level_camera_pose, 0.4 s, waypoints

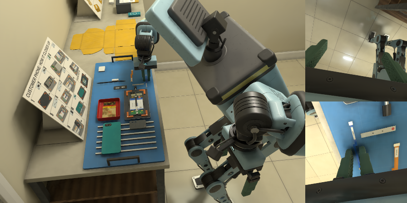R -66 822 1068, 1 100 0, -100 1 -9, 14. L 186 596 374, 0 100 0, -27 0 96, 110. Base. Camera 1662, -3 68 74, 100 4 0
R484706517501600500400501491014 L546649344500600500473500596110 B500500500

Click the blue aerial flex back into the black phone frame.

R484706517500600500400500491002
